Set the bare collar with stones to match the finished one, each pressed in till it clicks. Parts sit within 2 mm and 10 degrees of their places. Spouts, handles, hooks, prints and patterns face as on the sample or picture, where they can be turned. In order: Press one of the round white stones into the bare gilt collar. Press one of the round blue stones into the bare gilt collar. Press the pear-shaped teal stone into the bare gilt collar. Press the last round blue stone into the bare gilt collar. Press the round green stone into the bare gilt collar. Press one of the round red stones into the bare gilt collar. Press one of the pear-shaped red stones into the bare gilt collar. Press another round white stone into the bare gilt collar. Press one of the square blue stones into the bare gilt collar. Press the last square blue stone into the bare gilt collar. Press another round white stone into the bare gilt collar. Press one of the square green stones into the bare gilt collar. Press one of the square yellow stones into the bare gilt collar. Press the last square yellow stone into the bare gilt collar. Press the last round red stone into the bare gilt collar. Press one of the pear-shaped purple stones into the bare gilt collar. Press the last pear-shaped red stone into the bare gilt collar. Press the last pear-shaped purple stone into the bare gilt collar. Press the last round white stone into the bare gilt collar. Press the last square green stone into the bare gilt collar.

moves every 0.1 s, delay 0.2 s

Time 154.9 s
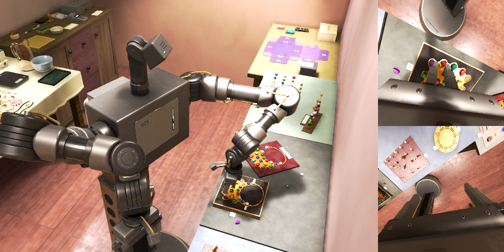C537 R469704386500600500434500424110e409623403 L540788518485599505510496599016e595690545

L514505458499480492500e489498472
L514507459499480492500e487501469
L514511461500481492500
L513515464501481492500
L511517468501481492500
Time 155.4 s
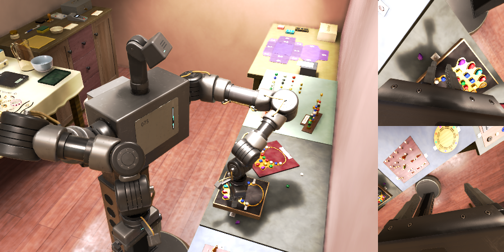C537 R469704386500600500435500424110e409622403 L547789498497600501477498597023e590687531

L508518477501483493500
L506517485501486495500
L503511494501492497500
L501504499500497498500
hold
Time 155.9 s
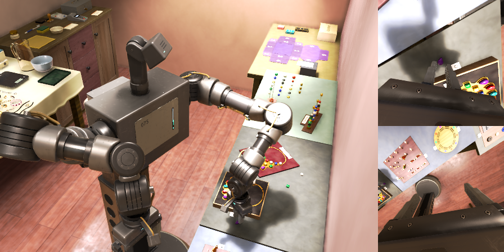C537 R469704386500600500435500424110e409623403 L552797486507600505450499587023e583693518

hold
L500500500
L500503500
L500507500
L500509500
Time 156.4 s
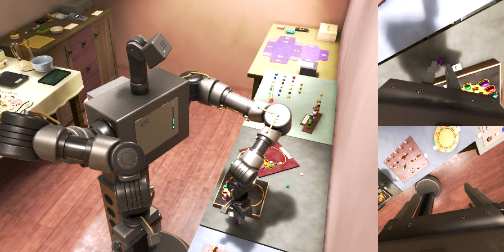C537 R469704386500600500435500424110e409623403 L552798486508600504449500586023e582694517

L500506500
L500503500
hold
L499500500500501500477
hold
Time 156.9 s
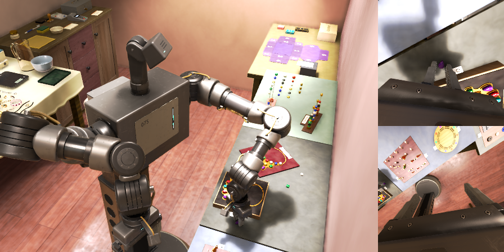C537 R469704386500600500435500424110e409623403 L552801486508600504449500586023e582696517

L500500500
hold
hold
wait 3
L500492500
L500485501500498500500
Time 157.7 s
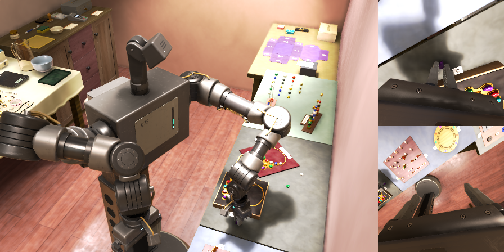C537 R469704386500600500435500424110e409623403 L552801486508600504450500587013e582696517

L500480505500492500500
L500481510500484501500
L500482520500474500500
L500484529500466500500
L500486536500461500500e514491524
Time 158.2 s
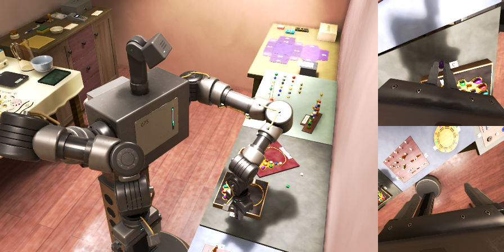C537 R469704386500600500435500424110e409623403 L552793488507600505438500578013e584692519

L500488538500459500500
L500491539500458500500
L499493538500458500500
L499495539501458500500
L499497538501458501500
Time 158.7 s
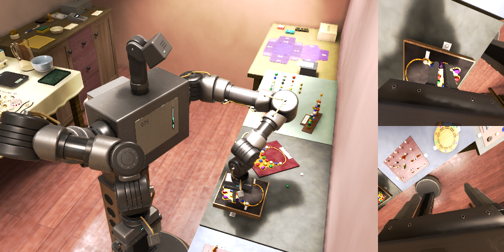C537 R469704386500600500435500424110e409623403 L552787506502600507402501522013e590688532

L500498539501458501500
L500499539500458500500e510500540
L500500539500458500500
L499500537500458500500
L499502536501459500500
